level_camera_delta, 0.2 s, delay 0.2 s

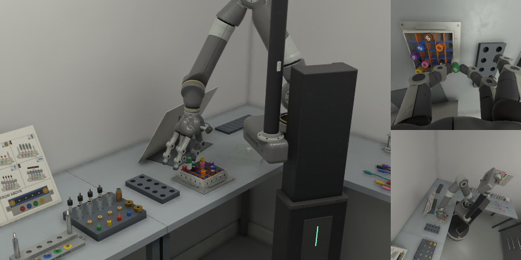R -16 857 1863, -5 100 -4, -72 -6 -69, 15, tips 0 -21 176, 30 95 177, 0 17 178, -30 95 176. Camera 976, 0 37 93, 100 -1 0

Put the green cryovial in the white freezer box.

R520515505500494499486t500508497i500500499m500489495r500500500
